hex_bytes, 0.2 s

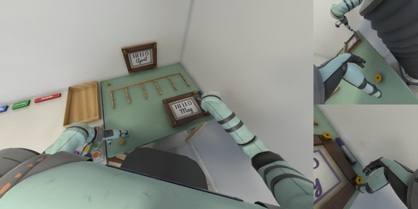R 307 550 313, 1 100 0, 87 -1 49, 36, tips 13 15 105, 18 63 105, 4 64 105. L -204 551 140, 0 100 0, -91 0 -41, 79, tips 12 9 104, 17 -88 104, 3 -79 106. Base. Head 12 53. Camera 616, -1 84 54, 100 1 0

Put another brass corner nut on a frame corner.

8008008008008008008F18008008008008008008008008008008008008008008000008008008008008008007FD7DE806800800800800800
